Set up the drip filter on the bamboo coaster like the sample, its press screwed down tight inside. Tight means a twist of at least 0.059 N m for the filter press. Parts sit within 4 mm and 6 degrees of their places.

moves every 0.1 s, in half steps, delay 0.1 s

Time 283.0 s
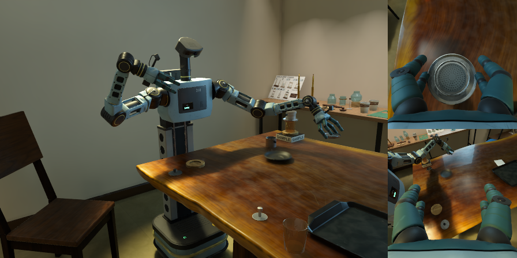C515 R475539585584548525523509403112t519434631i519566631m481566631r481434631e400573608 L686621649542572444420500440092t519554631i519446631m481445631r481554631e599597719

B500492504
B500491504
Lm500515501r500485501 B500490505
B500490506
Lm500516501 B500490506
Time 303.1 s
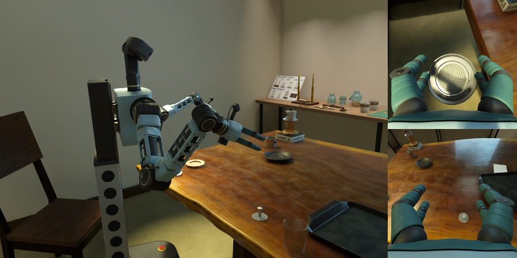C515 R544583506571550550555505417096t519444631i519556631m481556631r481444631e459613502 L534621780566572524534500406092t519554631i519446631m481446631r481554631e442597717

R514582407496548502500
R516582407496548502500
R516582407496550502500
R518582409496550500500e486526535 Lm500525501
R520582409496550500500e494524534
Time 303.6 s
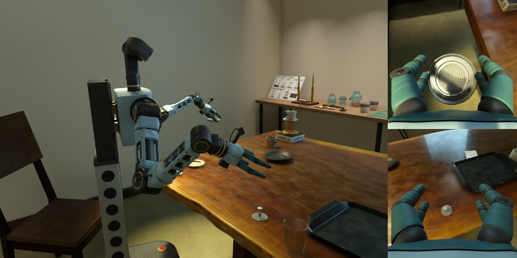C515 R548600486583551523525503403096t519444631i519556631m481556631r481444631e452618507 L534621780565572524534500406092t519554631i519446631m481446631r481554631e442597717

R522582411496550500500e502522532 Lr500476502
R526582412498550502500e508518527
R528582414498550502500e518514525
R533576424498546502500e527512522 Lr500475501
R534568434496542502500e533510520
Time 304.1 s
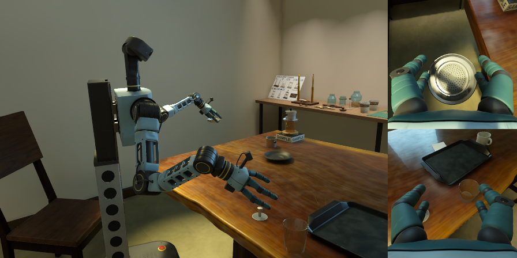C515 R553616467585552493490502400096t519444631i519556631m481556631r481444631e452622513 L534621780565572524534500406092t519554631i519446631m481446631r481554631e442597717

R533552454496532502500
R528536472498522500500
R519520487498514500500
hold
hold
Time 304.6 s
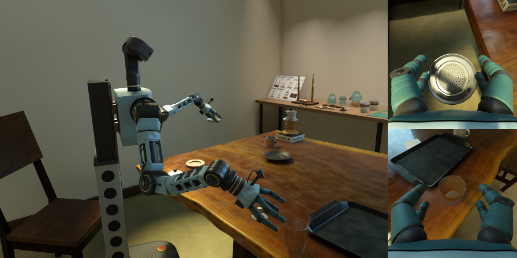C515 R559627457581553474470500405096t519444631i519556631m481556631r481444631e457623516 L534621780565572524534500406092t519554631i519446631m481446631r481554631e442597717

hold
hold
R510514499t500501500r500502500 Lr500474500
R518530495i500499500m500499500r500501500
R529544492r500501500
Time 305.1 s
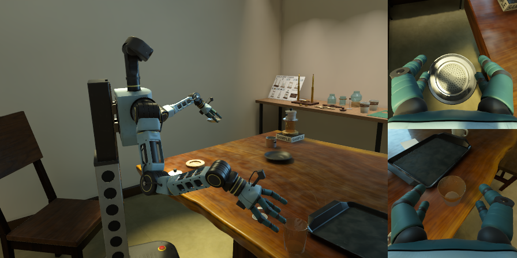C515 R560628457581553473468499405096t519444631i519556631m481556631r481444631e458624516 L534621780565572524534500406092t519554631i519446631m481446631r481554631e442597717

R535552490
R537552488
R535548488e532494502
R529540490
R523532491
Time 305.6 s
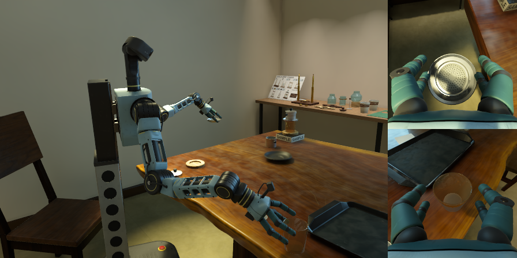C515 R567637455581553473468500405094t519445631i519555631m481555631r481445631e463622516 L534621780565572524534500406092t519554631i519446631m481446631r481554631e442597717

R514520495
hold
hold
Rt500506500i500495500m500495500r500506500
Rt500512500i500489500m500489500r500512500
